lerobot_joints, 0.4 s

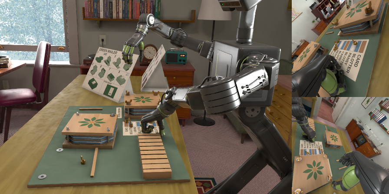R joints 105 64 -80 105 105 -74 -2, 464 -238 271, 0 0 -100, 69 72 0, 65, tips 15 7 124, 21 87 125, 4 87 125, -13 87 121, -27 90 109. L joints 87 46 -111 125 42 -50 62, 409 85 8, 0 0 -100, -80 60 0, 15, tips 18 -26 106, 17 -68 108, 6 -44 74, -9 -40 66, -21 -39 60. Torso joints 396. Base. Camera 547 1094 508, -10 -95 -31, -99 10 2
{"right_j1.pos": 105.2, "right_j2.pos": 64.2, "right_j3.pos": -80.0, "right_j4.pos": 104.8, "right_j5.pos": 104.7, "right_j6.pos": -74.0, "right_j7.pos": -2.3, "right_grip.pos": 68, "right_thumb_x.pos": 15.1, "right_thumb_y.pos": 6.8, "right_thumb_z.pos": 124.5, "right_index_x.pos": 20.8, "right_index_y.pos": 87.1, "right_index_z.pos": 125.5, "right_middle_x.pos": 3.7, "right_middle_y.pos": 86.9, "right_middle_z.pos": 125.4, "right_ring_x.pos": -13.0, "right_ring_y.pos": 87.3, "right_ring_z.pos": 121.1, "right_little_x.pos": -27.2, "right_little_y.pos": 89.6, "right_little_z.pos": 108.9, "left_j1.pos": 87.4, "left_j2.pos": 45.7, "left_j3.pos": -110.7, "left_j4.pos": 124.8, "left_j5.pos": 41.5, "left_j6.pos": -49.9, "left_j7.pos": 61.7, "left_grip.pos": 15, "left_thumb_x.pos": 17.6, "left_thumb_y.pos": -25.9, "left_thumb_z.pos": 106.4, "left_index_x.pos": 17.2, "left_index_y.pos": -67.8, "left_index_z.pos": 107.9, "left_middle_x.pos": 6.4, "left_middle_y.pos": -43.5, "left_middle_z.pos": 73.9, "left_ring_x.pos": -9.5, "left_ring_y.pos": -40.0, "left_ring_z.pos": 65.7, "left_little_x.pos": -21.3, "left_little_y.pos": -39.1, "left_little_z.pos": 59.8, "t1.pos": 395.9, "forward.pos": 0.0, "left.pos": 0.0, "turn_left.pos": 0.0}

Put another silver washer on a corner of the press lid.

{"right_j1.pos": 105.2, "right_j2.pos": 64.2, "right_j3.pos": -80.0, "right_j4.pos": 104.8, "right_j5.pos": 104.7, "right_j6.pos": -74.1, "right_j7.pos": -2.3, "right_grip.pos": 68, "right_thumb_x.pos": 15.2, "right_thumb_y.pos": 6.5, "right_thumb_z.pos": 124.5, "right_index_x.pos": 20.7, "right_index_y.pos": 87.3, "right_index_z.pos": 125.5, "right_middle_x.pos": 3.8, "right_middle_y.pos": 87.1, "right_middle_z.pos": 125.4, "right_ring_x.pos": -12.9, "right_ring_y.pos": 87.5, "right_ring_z.pos": 121.1, "right_little_x.pos": -27.1, "right_little_y.pos": 89.6, "right_little_z.pos": 108.9, "left_j1.pos": 86.9, "left_j2.pos": 45.6, "left_j3.pos": -110.8, "left_j4.pos": 124.7, "left_j5.pos": 40.9, "left_j6.pos": -49.8, "left_j7.pos": 61.9, "left_grip.pos": 7, "left_thumb_x.pos": 17.6, "left_thumb_y.pos": -30.9, "left_thumb_z.pos": 106.4, "left_index_x.pos": 17.9, "left_index_y.pos": -60.2, "left_index_z.pos": 107.7, "left_middle_x.pos": 6.4, "left_middle_y.pos": -43.6, "left_middle_z.pos": 73.7, "left_ring_x.pos": -9.5, "left_ring_y.pos": -40.0, "left_ring_z.pos": 65.7, "left_little_x.pos": -20.9, "left_little_y.pos": -38.8, "left_little_z.pos": 59.2, "t1.pos": 395.9, "forward.pos": 0.0, "left.pos": 0.0, "turn_left.pos": 0.0}
